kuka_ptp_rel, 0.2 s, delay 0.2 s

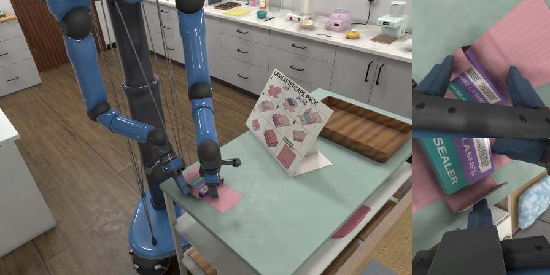R joints -29 -10 101 -12 -53 -72, 473 -36 34, 62 16 -77, 74 20 64, 0. L joints -20 25 64 -4 -106 -103, 492 79 28, -25 18 -95, 80 -52 -31, 83. Torso joints 785. Base. Camera 1329 -286 897, -75 31 -58, 43 90 -8

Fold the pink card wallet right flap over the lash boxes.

R: PTP_REL {A1 -1.65, A2 0.40, A3 0.00, A4 -1.13, A5 -0.76, A6 1.86}
R: GRIP(0.3)
L: PTP_REL {A1 -0.01, A2 0.05, A3 -0.10, A4 0.00, A5 0.03, A6 0.01}
L: GRIP(84.4)
